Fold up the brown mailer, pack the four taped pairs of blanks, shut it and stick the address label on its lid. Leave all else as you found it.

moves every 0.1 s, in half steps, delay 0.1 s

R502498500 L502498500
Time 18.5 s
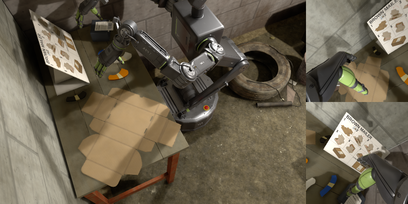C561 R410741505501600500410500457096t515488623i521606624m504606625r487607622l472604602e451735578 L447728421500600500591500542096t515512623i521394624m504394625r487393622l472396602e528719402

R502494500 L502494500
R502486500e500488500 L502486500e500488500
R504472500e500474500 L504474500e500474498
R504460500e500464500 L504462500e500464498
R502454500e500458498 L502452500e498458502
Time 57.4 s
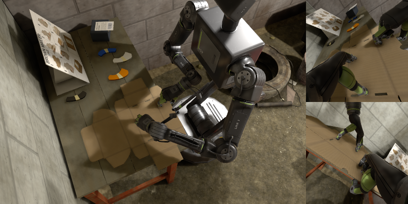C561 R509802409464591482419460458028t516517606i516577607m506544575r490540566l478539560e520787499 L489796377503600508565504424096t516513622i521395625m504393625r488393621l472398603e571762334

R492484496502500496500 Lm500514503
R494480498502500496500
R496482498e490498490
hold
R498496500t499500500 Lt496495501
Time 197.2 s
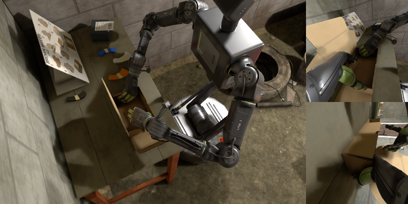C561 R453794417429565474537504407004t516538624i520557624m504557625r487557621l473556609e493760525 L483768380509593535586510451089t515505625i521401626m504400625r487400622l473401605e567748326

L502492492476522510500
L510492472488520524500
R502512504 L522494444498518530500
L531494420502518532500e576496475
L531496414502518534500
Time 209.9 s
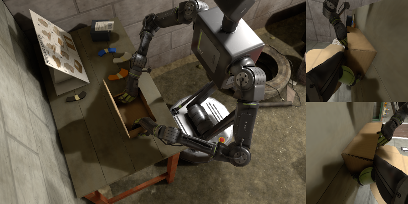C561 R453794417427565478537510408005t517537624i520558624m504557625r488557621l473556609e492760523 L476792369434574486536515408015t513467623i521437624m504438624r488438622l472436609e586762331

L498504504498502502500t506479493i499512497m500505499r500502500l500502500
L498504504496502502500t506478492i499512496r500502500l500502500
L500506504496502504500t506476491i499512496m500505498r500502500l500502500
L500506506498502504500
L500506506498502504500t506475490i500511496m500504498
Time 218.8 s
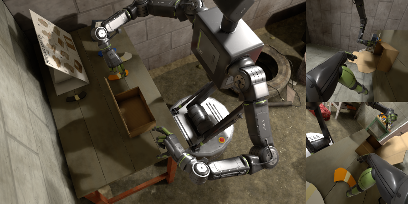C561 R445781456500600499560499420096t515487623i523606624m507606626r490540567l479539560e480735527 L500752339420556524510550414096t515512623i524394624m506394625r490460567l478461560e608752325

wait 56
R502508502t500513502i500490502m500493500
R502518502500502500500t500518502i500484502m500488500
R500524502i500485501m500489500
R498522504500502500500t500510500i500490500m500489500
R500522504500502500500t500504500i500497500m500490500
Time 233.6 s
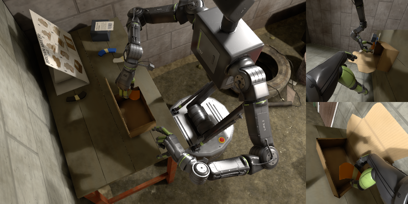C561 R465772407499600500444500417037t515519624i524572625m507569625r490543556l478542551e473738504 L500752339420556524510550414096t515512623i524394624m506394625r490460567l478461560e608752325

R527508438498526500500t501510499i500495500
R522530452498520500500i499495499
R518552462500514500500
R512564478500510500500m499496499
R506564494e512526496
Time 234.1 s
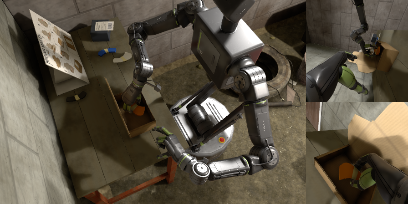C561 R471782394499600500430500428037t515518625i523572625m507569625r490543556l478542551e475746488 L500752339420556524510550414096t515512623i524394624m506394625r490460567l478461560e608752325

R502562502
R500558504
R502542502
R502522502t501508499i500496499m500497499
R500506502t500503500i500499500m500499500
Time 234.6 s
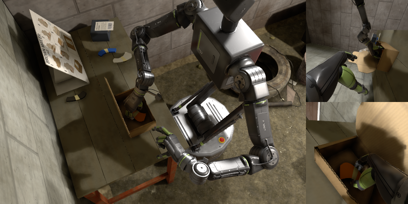C561 R471795394499600500430500428037t515519625i523572625m506569625r490543556l478542551e478751489 L500752339420556524510550414096t515512623i524394624m506394625r490460567l478461560e608752325

R500500502t500499500i500501500m500501500
Rt500497500i500503500m500503500
Rt500495500i500505500m500505500
Rt500493500i500508500m500511500r500498504l500498504
Rt500496500i500506500r500499503l500499503
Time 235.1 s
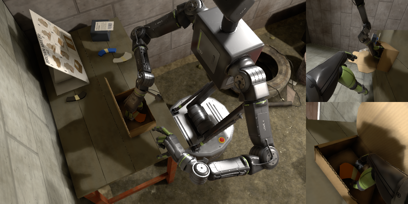C561 R471796394499600500430499428048t515513625i524578625m506575625r490543557l478541552e478751489 L500752339420556524510550414096t515512623i524394624m506394625r490460567l478461560e608752325

Ri500503500r500498507l501498506
Rt500501500r500499504l501500503
Rr500500504l500500503
Rr500500502l500500502
Rr500500502
hold
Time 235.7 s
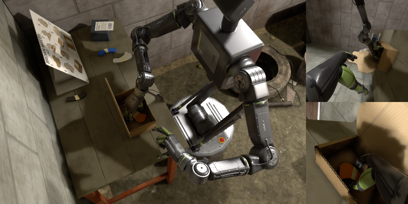C561 R471796394499600500430500428054t515512625i524581625m506581625r490541565l478540558e478751489 L500752339420556524510550414096t515512623i524394624m506394625r490460567l478461560e608752325

Rr500500502l501500501
Rr500499501
Rr500499501
hold
Rl500499501
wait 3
R500452502
R496406504t500494500i500506500m500506500
R492392520e474446508
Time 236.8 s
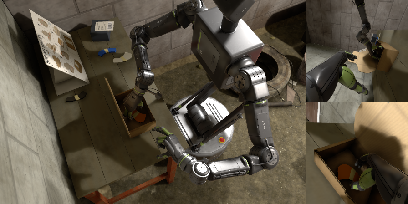C561 R470786394499600500430499428056t515512625i524582626m506582625r490540566l479539560e476747489 L500752339420556524510550414096t515512623i524394624m506394625r490460567l478461560e608752325

R490406542500498500500
R483438562500484500500
R477472576500468500500
R473488588500462498500
R471492596502462498500
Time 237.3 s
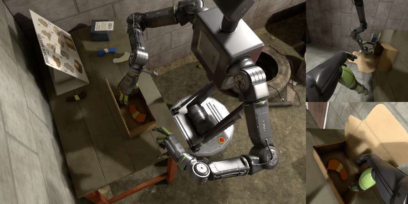C561 R465772411499600500445499416065t515507625i524587625m506587625r490540566l479539560e474738508 L500752339420556524510550414096t515512623i524394624m506394625r490460567l478461560e608752325

R469494602502462500500
R469496604500460500500
R471496602500460500500
R473496598500462500500
R477500592502460498500
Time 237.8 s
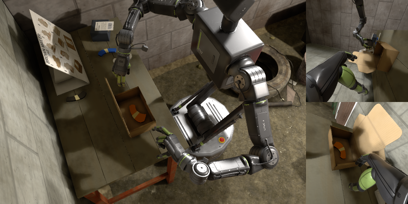C561 R457771438499600499478499402065t515507625i524587625m506587625r490540566l479539560e483731535 L500752339420556524510550414096t515512623i524394624m506394625r490460567l478461560e608752325

R479502586502460498500
R483502580500460500500
R485506578500460500500
R487508576500460500500
R489512574502460498500
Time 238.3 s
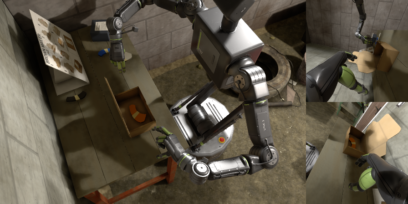C561 R452772460500600499515499401065t515507625i524587625m506587625r490540566l479539560e490728545 L500752339420556524510550414096t515512623i524394624m506394625r490460567l478461560e608752325

R489514572502462500500
R491518570500462500500
R493520568500460500500
R493522566502460500500e498498498
R495524562502462500500
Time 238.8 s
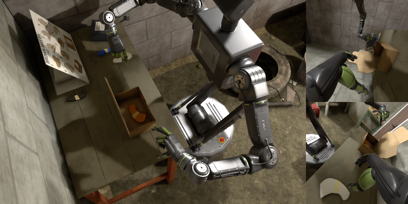C561 R449778480500600499550499413065t515507625i524587625m506587625r490540566l479539560e491727546 L500752339420556524510550414096t515512623i524394624m506394625r490460567l478461560e608752325

R498522556500464500500
R500514534500478500500
R502504512502492500500
hold
hold
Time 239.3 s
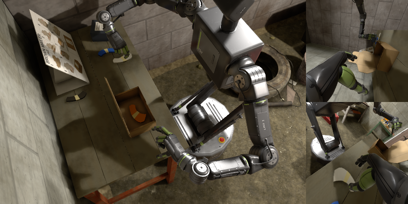C561 R448781487500600499564499423065t515507625i524587625m506587625r490540566l479539560e491728545 L500752339420556524510550414096t515512623i524394624m506394625r490460567l478461560e608752325

hold
hold
hold
R500538506500496500500m500499500
R500576510500492500500t500504500i500497500m500497500r500500499l500501499
R500574506t500501500i500499500m500499500r500500501l500501500
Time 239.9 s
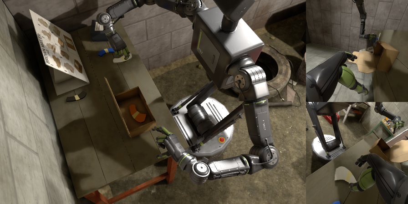C561 R448790488501600500566499425064t515507625i524586625m506586625r490540566l479539560e490731544 L500752339420556524510550414096t515512623i524394624m506394625r490460567l478461560e608752325

R500548502t500503500i500498500m500498500r500500499
R502526500t500499500i500501500m500501500r500500501
R504512502
R502504500
hold
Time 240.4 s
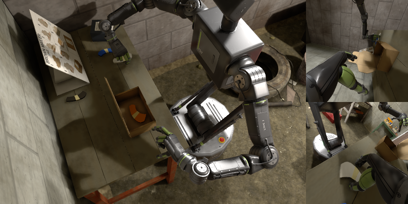C561 R448797488500600499567499425062t515508625i524586625m506585625r490540566l478540560e490734543 L500752339420556524510550414096t515512623i524394624m506394625r490460567l478461560e608751325

Rt500499499
R502502502t500503499i500495500m500495500
Rt500504500
Rt500506500
Rt500505500i500495500m500495500
Ri500495500m500495500
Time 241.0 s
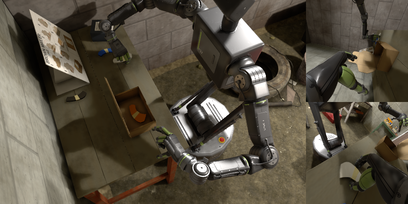C561 R448797488500600499567499425054t515512624i524582625m506580625r490540566l478540560e490734543 L500752339420556524510550414096t515512623i524394624m506394625r490460567l478461560e608752325

Rt500504500
Rt500504500i500495500m500496500
Rt500504500i500495500m500496500
Rt500504500i500495500m500496500
Rt500504500i500495500m500496500
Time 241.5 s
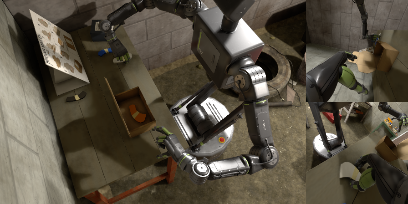C561 R448797488501600499567499425045t515516624i524579626m506573625r490540566l478540560e490734543 L500752339420556524510550414096t515512623i524394624m506394625r490460567l478461560e608752325

Rt500504500i500495500m500496500
Rt500504500i500494500m500496500
Rt500499500m500496500
Ri500494500m500501500
Ri500493500
hold
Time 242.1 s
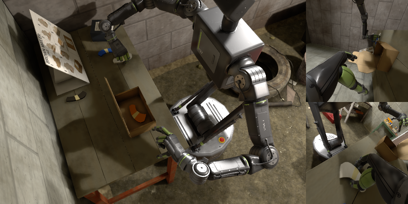C561 R448797488501600499567499425041t515516624i524575626m506570625r490540566l478540560e490734543 L500752339420556524510550414096t515512623i524394624m506394625r490460567l478461560e608752325

Ri499492499
Rt500503500i499496499m500499500
Rt501508499i499495499m500497499r500500498l501500499
Rt501513499i499494499m500495499r500500497l501500497
Rt501513498i499493498
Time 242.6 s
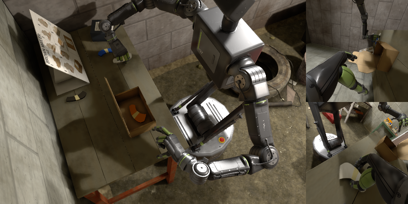C561 R448797488501600499567499425039t515517624i524573626m506569625r490540566l479540559e490734543 L500752339420556524510550414096t515512623i524394624m506394625r490460567l478461560e608752325

Rt501512498i499491498m500496499r500500497
Rt501512498i499490498m500495499r500500497l500500498
Rl500500498
Ri499491499r500500497l500500498
Rr500500497l500501498
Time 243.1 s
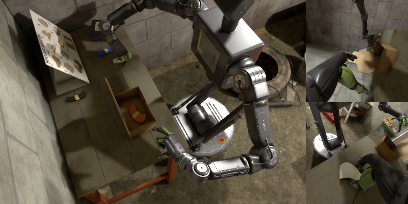C561 R448797488501600499567499425037t515518624i524572625m506568625r490540561l479540555e490734543 L500752339420556524510550414096t515512623i524394624m506394625r490460567l478461560e608752325

hold
Rr500501497l500501498
hold
hold
Rr500501499l500501498
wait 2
Rr499501499
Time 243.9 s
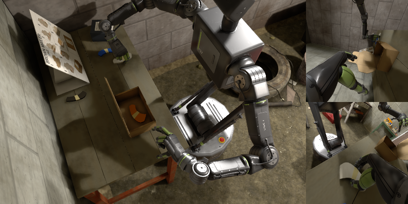C561 R448797488501600499567499425037t515518624i524572626m506568625r490542556l478542551e490734543 L500752339420556524510550414096t515512623i524394624m506394625r490460567l478461560e608752325

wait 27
R502498502
R502474502
R502448500500502502500
R502440494500514502500t500508499i500494499m500496499r500501500
R504448486500526500500t501509499i500493499m500496498
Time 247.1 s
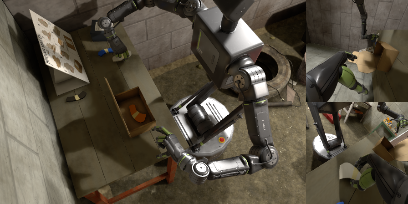C561 R448789488500600499563500423037t515518624i524572626m506568625r490542556l478542551e491731545 L500752339420556524510550414096t515512623i524394624m506394625r490460567l478461560e608752325

R504454472500532500500t501510499
R506458458500534500500t501512498m500495498e506480512
R508460444500536500500t501513498i498493499
R511460432498538500500t502513498
R513464424498538502500
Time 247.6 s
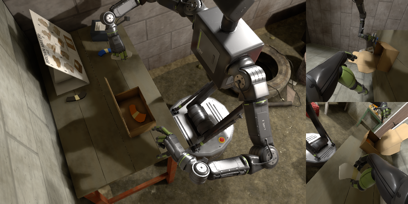C561 R449778475500600499535499406037t514518624i524572626m506568624r490543556l478542551e492727547 L500752339420556524510550414096t515512623i524394624m506394625r490460567l478461560e608752325

R515468420500536502500t502512498m500496499
R517472414500536500500t501513498
R517476414498536500500t501509499i500494499m500497499
R517482416498536500500
R519488416500538500500t501510499e472504466
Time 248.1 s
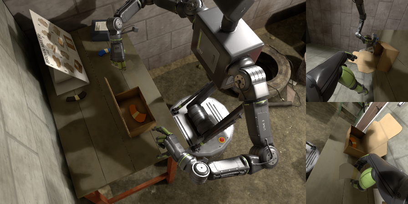C561 R453771452500600500502500400037t515518624i525572626m506568625r490543556l478542551e487728542 L500752339420556524510550414096t515512623i524394624m506394625r490460567l478461560e608752325

R523494416500538500500t501509499
R523496414498536502500t501511499
R527498408498536502500t502512498i499493498m499496498
R529498402498538500500t501511499m499496499
R531498398498538500500t502512498
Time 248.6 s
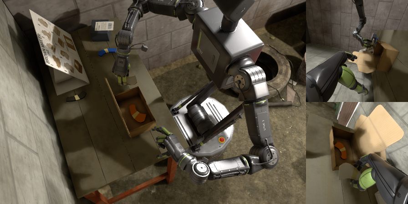C561 R460771427500600500468500405037t515518625i525572626m506568624r490543556l478542551e478733525 L500752339420556524510550414096t515512623i524394624m506394625r490460567l478461560e608752325

R531500400500538500500t502513498m500496499
R531500406500538500500
R529502414498536502500t501513498
R527510426498532502500t501511498m500497499e493514408
R527522440498528500500t501510498i499494499
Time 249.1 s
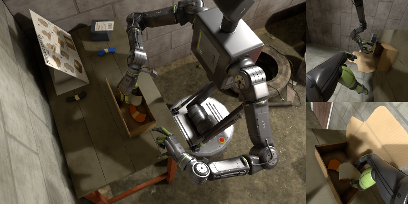C561 R468773401499600500439500421037t515518625i525572626m506568624r490543556l478542551e472739497 L500752339420556524510550414096t515512623i524394624m506394625r490460567l478461560e608751325

R518546458500522500500t501509498
R514572472500514500500t501509499
R508580488
R504572500t501510499
R500548504
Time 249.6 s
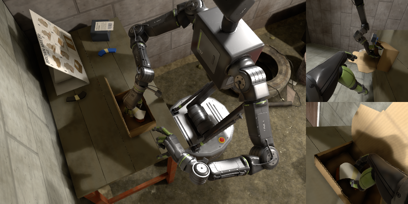C561 R471790394499600500430500429037t515518624i525572626m506568624r490543556l478542551e476748489 L500752339420556524510550414096t515512623i524394624m506394625r490460567l478461560e608751325

R500524502t501508499i499495499m500498499
R500508502t500502500i500498500m500499500
R502500502t500499500i500501500m500501500
Rt500497500i500503500m500503500
Rt500495500i500505500m500505500
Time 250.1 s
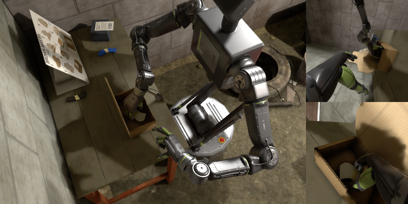C561 R471794394499600500430500428040t515516625i525573626m506569625r490543556l478542551e477750489 L500752339420556524510550414096t515512623i524394624m506394625r490460567l478461560e608751325

Rt500492500i499510500m500512501r500500503l500498504
Rt500496500i499507500r500499504l500499503
Rt500499500r500498507l501498506
Rt500502500r500499504l501500503
Rm501501500r500501503l500500503
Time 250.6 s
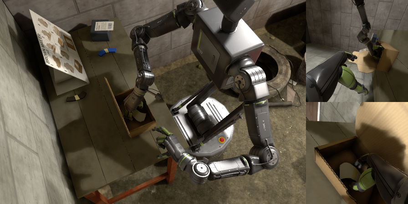C561 R471794394499600500430500428055t515511625i524582626m506581626r490541562l478540556e477750489 L500752339420556524510550414096t515512623i524394624m506394625r490460567l478461560e608751325

Rr500500502l500500502
Rr500500502
hold
Rr500499501l501500501
Rr500499501
Rl500499501
Rr500500501l500499501
Rr500500501
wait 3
R500458500e488476494
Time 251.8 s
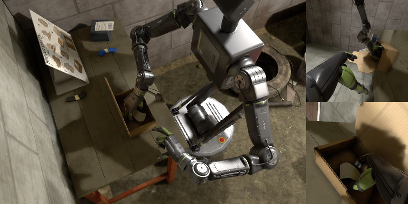C561 R471794394499600500430500428054t515512625i524582626m507581626r490540566l478539560e477750489 L500752339420556524510550414096t515512623i524394624m506394625r490460567l478461560e608751325

R496416502e478456492
R492402518
R490412538t500498500i500502500m500502500
R486442554500488500500
R479472566500476500500
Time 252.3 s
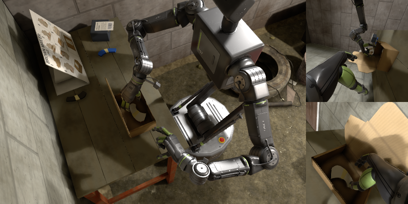C561 R468773401499600500433499426057t515511625i524583626m507583626r490540566l478539560e472740495 L500752339420556524510550414096t515512623i524394624m506394625r490460567l478461560e608752325

R473488580500470500500
R471492588500468500500
R467494596500468498500
R465494600502468498500
R463496602502468500500
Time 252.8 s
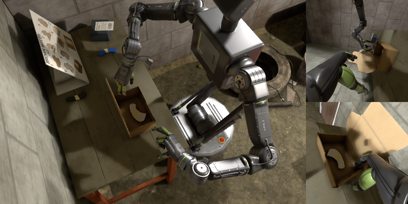C561 R460771425500600500457500410058t515510625i524584626m507583626r490540566l478539560e477734523 L500752339420556524510550414096t515512623i524394624m506394625r490460567l478461560e608752325

R461498602500466500500
R459498598500466500500
R461498592500468500500
R461500588500470498500
R461504586502470498500e520482530
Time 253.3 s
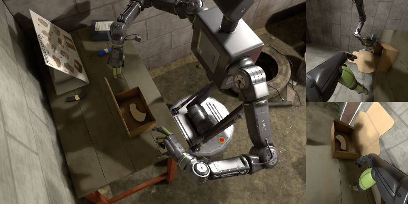C561 R448771451500600499485499401058t515510625i524584626m507583626r490540566l478539560e487728541 L500752339420556524510550414096t515512623i524394624m506394625r490460567l478461560e608752325

R461506586502468500500
R461508586500468500500
R459510586500470500500
R459512586500470500500
R459514586502470500500
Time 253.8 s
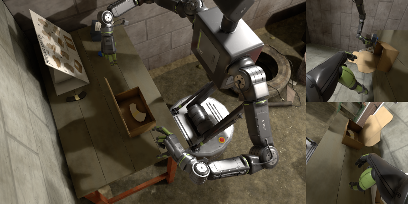C561 R437774474500600499513499401058t515510625i524584626m507583626r490540566l478539560e489727544 L500752339420556524510550414096t515512623i524394624m506394625r490460567l478461560e608752325

R457516584502468500500
R455518584500468500500
R455518584500470502500
R457520580502472502500
R459520574502474500500
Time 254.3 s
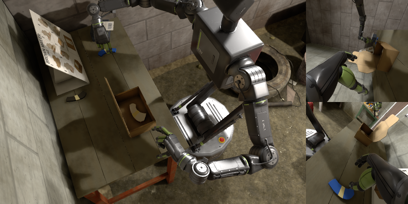C561 R425779497500600498540498409058t515510625i524584626m507583626r490540566l478539560e483729536 L500752339420556524510550414096t515512623i524394624m506394625r490460567l478461560e608752325

R474514548502482500500
R490504518
hold
hold
hold
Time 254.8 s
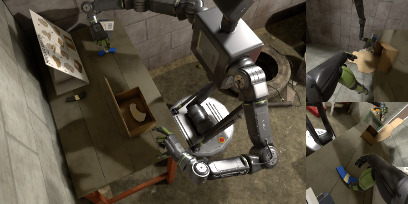C561 R421781503500600499548499412058t515510625i524584626m507583626r490540566l478539560e479729530 L500752339420556524510550414096t515512623i524394624m506394625r490460567l478461560e608752325

hold
R502498500
R502500500t500501500i500499500m500499500
R498528506500502500500t500504500m500498500r500500499l500500499
R494566512500506500500t500501500i500500499m500499500r500499500l501500500
R496574510i500499500r500499500
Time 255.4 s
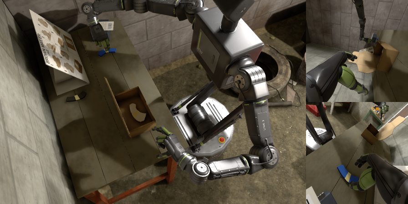C561 R420788504500600499546499411055t515512625i524583626m507582626r490540566l478539559e478731527 L500752339420556524510550414096t515512623i524394624m506394625r490460567l478461560e608752325

R498556504m500501500r500500501
R500532500r500501500
R502514500
R504504502
hold
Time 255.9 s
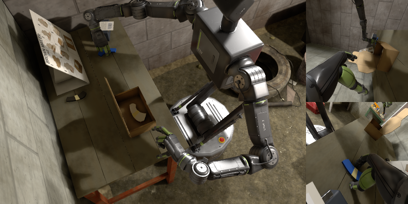C561 R420797505500600499545499411056t515511625i524582626m507582625r490540566l479539560e477734522 L500752339420556524510550414096t515512623i524394624m506394625r490460567l478461560e608752325

R502502502
Rt501505500i500496500m500495500
hold
hold
Rt500505500i500495500m500495500
